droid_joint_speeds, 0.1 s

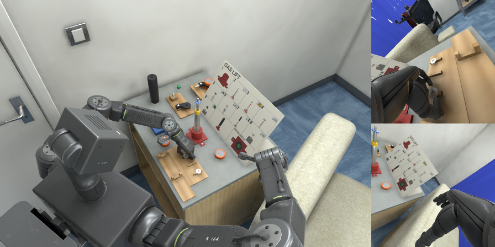R joints -4 133 -1 123 97 -33 46, 466 -326 1046, 0 0 -100, 100 0 0, 81, tips 13 -10 103, 18 89 104, 3 90 105, -11 90 102, -24 88 86. L joints 74 28 -102 79 109 -40 -51, 514 32 751, 0 0 -100, -6 100 0, 18, tips 14 -18 91, 14 -61 92, 5 -36 62, -8 -34 55, -18 -32 49. Torso joints 671. Base. Camera -88 -389 1865, 53 37 -77, 56 -83 -1

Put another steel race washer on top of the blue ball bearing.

[0.00, 0.00, 0.00, 0.00, 0.00, 0.00, 0.00, 0.00, 0.000, 0.000, 0.000, 0.000, 0.000, 0.000, 0.000, 0.000, 0.000, 0.000, 0.000, 0.000, 0.000, 0.000, 0.000, 0.00, 0.00, 0.00, 0.00, 0.00, 0.00, 0.00, 0.85, 0.000, -0.020, 0.000, 0.000, 0.020, 0.000, 0.000, 0.000, 0.000, 0.000, 0.000, 0.000, 0.000, 0.000, 0.000, 0.000, 0.000, 0.000, 0.00]
